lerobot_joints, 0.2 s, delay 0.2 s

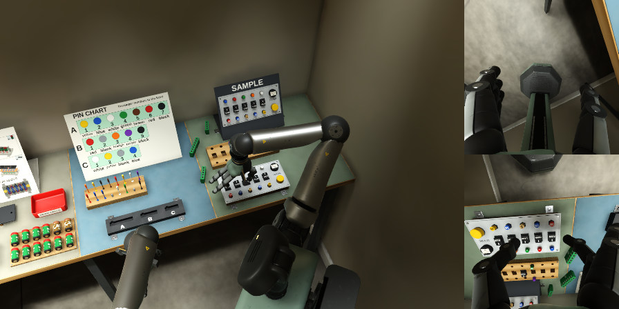R joints 17 130 -3 133 -72 38 92, 325 -416 993, 2 0 -100, 76 65 1, 72, tips 0 -46 145, 23 102 129, 0 44 147, -23 103 129. L joints 127 12 -112 102 -70 33 -92, 483 23 948, 0 0 -100, 0 -100 0, 126, tips 0 76 145, 23 -74 147, 0 -74 147, -23 -74 147. Torso joints 594. Base. Camera 5 425 2385, 23 -55 -80, -92 -38 0
{"right_j1.pos": 17.0, "right_j2.pos": 130.2, "right_j3.pos": -2.5, "right_j4.pos": 133.0, "right_j5.pos": -71.7, "right_j6.pos": 38.2, "right_j7.pos": 92.4, "right_grip.pos": 57, "right_thumb_x.pos": 0.0, "right_thumb_y.pos": -46.0, "right_thumb_z.pos": 144.9, "right_index_x.pos": 23.0, "right_index_y.pos": 102.3, "right_index_z.pos": 129.5, "right_middle_x.pos": 0.0, "right_middle_y.pos": 44.0, "right_middle_z.pos": 146.8, "right_ring_x.pos": -23.0, "right_ring_y.pos": 102.6, "right_ring_z.pos": 129.3, "left_j1.pos": 127.5, "left_j2.pos": 12.4, "left_j3.pos": -111.8, "left_j4.pos": 101.6, "left_j5.pos": -69.8, "left_j6.pos": 33.2, "left_j7.pos": -91.9, "left_grip.pos": 100, "left_thumb_x.pos": 0.0, "left_thumb_y.pos": 75.7, "left_thumb_z.pos": 144.9, "left_index_x.pos": 23.0, "left_index_y.pos": -74.0, "left_index_z.pos": 146.6, "left_middle_x.pos": 0.0, "left_middle_y.pos": -74.0, "left_middle_z.pos": 146.6, "left_ring_x.pos": -23.0, "left_ring_y.pos": -74.0, "left_ring_z.pos": 146.6, "t1.pos": 594.5, "forward.pos": 0.0, "left.pos": 0.0, "turn_left.pos": 0.0}

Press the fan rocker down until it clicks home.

{"right_j1.pos": 23.4, "right_j2.pos": 135.4, "right_j3.pos": -5.7, "right_j4.pos": 135.9, "right_j5.pos": -70.7, "right_j6.pos": 43.3, "right_j7.pos": 91.4, "right_grip.pos": 63, "right_thumb_x.pos": 0.0, "right_thumb_y.pos": -49.4, "right_thumb_z.pos": 144.7, "right_index_x.pos": 23.0, "right_index_y.pos": 102.0, "right_index_z.pos": 130.1, "right_middle_x.pos": 0.0, "right_middle_y.pos": 48.1, "right_middle_z.pos": 146.7, "right_ring_x.pos": -23.0, "right_ring_y.pos": 102.6, "right_ring_z.pos": 129.5, "left_j1.pos": 127.4, "left_j2.pos": 12.3, "left_j3.pos": -111.9, "left_j4.pos": 101.5, "left_j5.pos": -69.7, "left_j6.pos": 33.2, "left_j7.pos": -91.9, "left_grip.pos": 100, "left_thumb_x.pos": 0.0, "left_thumb_y.pos": 75.7, "left_thumb_z.pos": 144.9, "left_index_x.pos": 23.0, "left_index_y.pos": -74.0, "left_index_z.pos": 146.6, "left_middle_x.pos": 0.0, "left_middle_y.pos": -74.0, "left_middle_z.pos": 146.6, "left_ring_x.pos": -23.0, "left_ring_y.pos": -74.0, "left_ring_z.pos": 146.6, "t1.pos": 594.7, "forward.pos": 0.1, "left.pos": -0.1, "turn_left.pos": 0.0}
